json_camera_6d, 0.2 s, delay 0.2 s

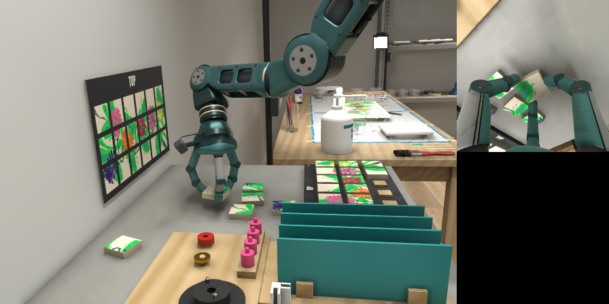R -29 84 887, 0 95 31, -21 -30 93, 50, tips 0 -34 152, 26 15 151, -32 18 152. Base. Camera 366, -5 -96 -27
{"arm": {"position": [-0.029, 0.084, 0.887], "rotation": [-0.977, 0.069, -0.201, -0.212, -0.297, 0.931], "gripper": 0.050, "thumb": [0.000, -0.034, 0.152], "index": [0.026, 0.015, 0.151], "middle": [-0.032, 0.018, 0.152]}, "base": [0.000, 0.000, 0.000]}

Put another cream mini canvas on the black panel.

{"arm": {"position": [0.029, 0.061, 0.890], "rotation": [-0.964, -0.112, 0.241, 0.265, -0.321, 0.909], "gripper": 0.035, "thumb": [0.000, -0.022, 0.149], "index": [0.014, 0.008, 0.146], "middle": [-0.015, 0.009, 0.146]}, "base": [0.000, 0.000, 0.000]}
